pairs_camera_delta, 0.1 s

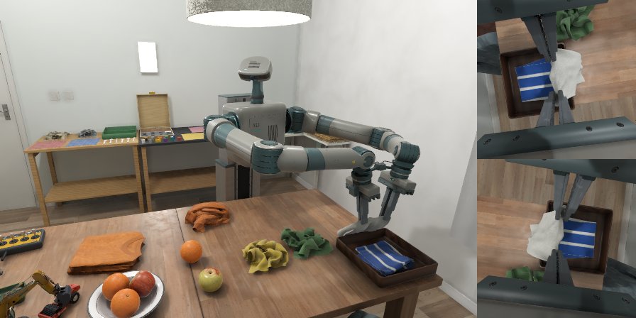R 474 232 1114, 18 91 37, 30 30 -91, 2. L 571 223 1143, -18 95 26, -29 -31 91, 10. Base. Camera 712, 0 -95 -32

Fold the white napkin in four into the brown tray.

R: position x=+7 y=+17 z=-16 rotation rx=-0.2 ry=+0.1 rz=-0.1 grip=-2 | L: position x=+6 y=+17 z=-16 rotation rx=-0.2 ry=+0.0 rz=-0.2 grip=-4 | base forward=+0 left=+0 turn_left=+0.0
